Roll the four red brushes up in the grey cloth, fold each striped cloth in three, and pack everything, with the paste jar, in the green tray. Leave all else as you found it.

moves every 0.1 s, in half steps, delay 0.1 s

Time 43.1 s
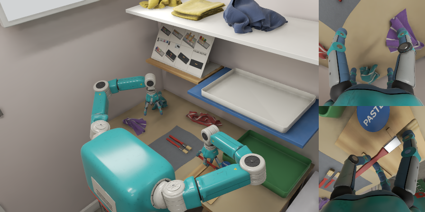C536 R543765491501600501428501431011t500487623i581500619m500511623r419500619e574703429 L471749592501600500428501431126t500573623i573500623m500427623r427500623e398702581

R442498570t500512493i495500503m500483490
R444496568
R442498570m500482490r504500502
R444498568
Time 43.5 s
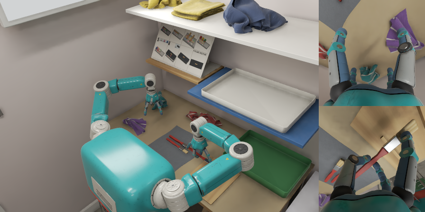C536 R531765507501600500428501431011t500487623i578500621m500512623r418500619e566704447 L471749592501600500428501431126t500573623i573500623m500427623r427500623e398702581

R444496568
R444496568
R443498571
R443498571
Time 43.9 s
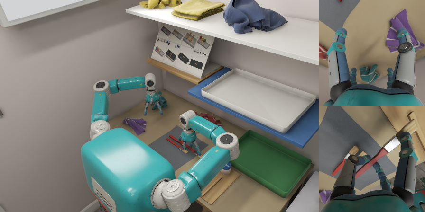C536 R518765522501600500428501431011t500487622i578500621m500512623r419500619e553706462 L471749592500600500428501431126t500573623i573500623m500427623r427500623e398702581

R444498568
R445502567
R446508565
R461526549t500513493i498500501m500481488
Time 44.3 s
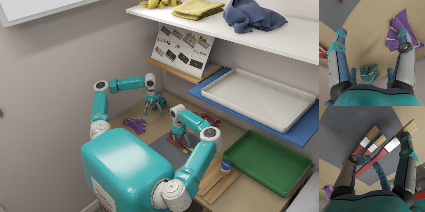C536 R506766537500600500428500431011t500487622i578500621m500512623r419500619e536708474 L471749592500600500428501431126t500573623i573500623m500427623r427500623e398702581

R477546528t500515491m500478486
R491548511t500512493m500482489
R497536503
R499518499
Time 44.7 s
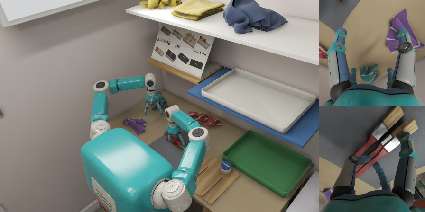C536 R502775543501600500428501431011t500487622i578500621m500512623r419500619e530714477 L471749592500600500428501431126t500573623i573500623m500427623r427500623e398702581

hold
hold
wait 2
R499500499
R499502499
